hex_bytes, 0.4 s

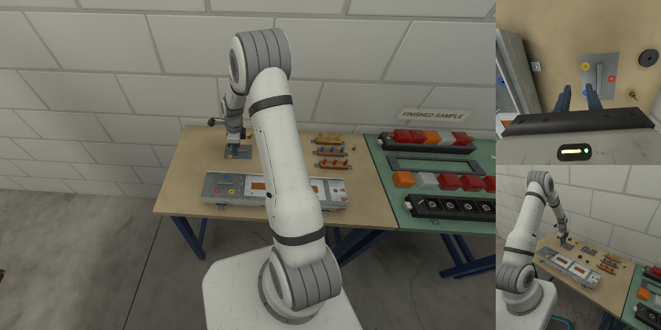R -54 678 620, 0 100 -1, 2 1 100, 28. Base. Head -15 52. Camera 747, 0 78 62, 100 0 0

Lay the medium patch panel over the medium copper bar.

7ADA199317F68027FABE0800800800800800
